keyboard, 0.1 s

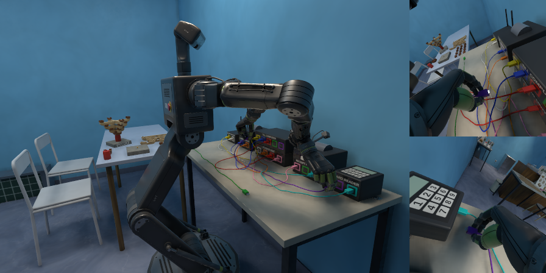R 444 403 752, 18 98 -3, 16 -6 -98, 9, tips 15 34 124, 24 59 126, 5 57 124, -11 43 56, -22 42 51. L 216 291 1124, 11 98 16, 56 7 -83, 9, tips 14 -37 124, 24 -62 126, 6 -59 125, -10 -43 56, -22 -42 51. Base. Camera 444, -1 24 97, 100 5 0

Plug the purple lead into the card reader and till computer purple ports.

R> x9 L> w1 x9
